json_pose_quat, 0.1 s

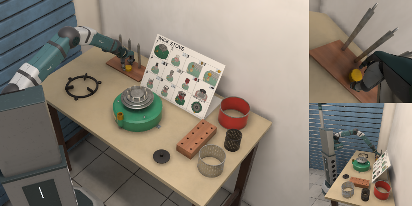R 487 -580 36, 0 0 -100, 58 -82 0, 32, tips 15 14 125, 15 79 126, 6 44 74. Base. Camera -1193 -174 1427, 68 -23 -70, -32 -95 0
{"arm": {"position": [0.487, -0.580, 0.036], "rotation": [0.000, -0.953, -0.303, 0.001], "gripper": 0.032, "thumb": [0.015, 0.014, 0.125], "index": [0.015, 0.079, 0.126], "middle": [0.006, 0.044, 0.074]}, "base": [0.000, 0.000, 0.000]}

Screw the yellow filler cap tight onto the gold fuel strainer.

{"arm": {"position": [0.488, -0.581, 0.027], "rotation": [-0.001, -0.953, -0.303, 0.000], "thumb": [0.015, 0.014, 0.124], "index": [0.015, 0.080, 0.126]}}
